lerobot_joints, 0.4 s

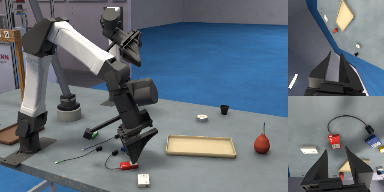R joints 3 13 109 41 79 -35, 417 -272 36, 27 20 -94, -64 77 -2, 55. L joints 63 -17 110 39 138 86, 305 29 255, 89 -11 -45, -27 66 -70, 29. Camera 794 -1046 479, -38 88 -29, 92 40 0
{"right_j1.pos": 3.4, "right_j2.pos": 13.5, "right_j3.pos": 108.6, "right_j4.pos": 41.0, "right_j5.pos": 79.4, "right_j6.pos": -34.8, "right_grip.pos": 73, "left_j1.pos": 63.4, "left_j2.pos": -17.1, "left_j3.pos": 110.0, "left_j4.pos": 39.1, "left_j5.pos": 138.2, "left_j6.pos": 85.5, "left_grip.pos": 39}

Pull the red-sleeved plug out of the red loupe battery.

{"right_j1.pos": 3.9, "right_j2.pos": 16.0, "right_j3.pos": 110.8, "right_j4.pos": 36.1, "right_j5.pos": 79.5, "right_j6.pos": -34.8, "right_grip.pos": 73, "left_j1.pos": 63.4, "left_j2.pos": -17.1, "left_j3.pos": 110.0, "left_j4.pos": 39.1, "left_j5.pos": 138.2, "left_j6.pos": 85.5, "left_grip.pos": 39}
